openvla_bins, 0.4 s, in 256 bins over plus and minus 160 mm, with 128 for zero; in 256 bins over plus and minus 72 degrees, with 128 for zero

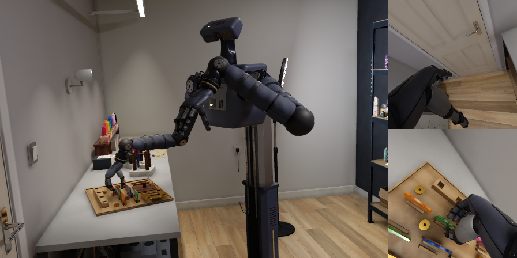R -384 302 1836, 23 93 27, -87 33 -38, 20, tips 15 27 124, 21 62 125, 4 62 125, -13 68 122, -28 70 109. L -2 4 1178, 6 99 16, 84 -14 52, 96, tips 15 12 123, 21 -106 124, 4 -106 125, -13 -107 122, -28 -104 102. Base. Camera 625, -6 -99 -16

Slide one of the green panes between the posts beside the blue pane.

128 129 128 128 128 128 41 127 132 128 128 126 127 128 125 127 128 128 128 128 128 128 128 128 128 128 128 128 255 128 128 128 128 128 128 128 128 128 128 128 128 128 128 128 128 128 128
